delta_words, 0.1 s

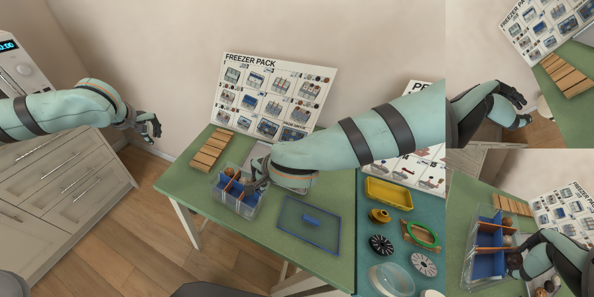R 86 413 258, 2 100 -9, -20 9 98, 16, tips 12 19 105, 13 58 106, 6 37 56. L -217 347 382, 1 100 1, -19 1 -98, 18, tips 12 -24 105, 20 -54 105, 6 -55 105. Base. Camera 499, -2 72 69, 100 3 0

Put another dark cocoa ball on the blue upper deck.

R right 0 close 15t500507499i501493499m500500500 L right 0 open 1t500500500i500500500m500500500 B500500500
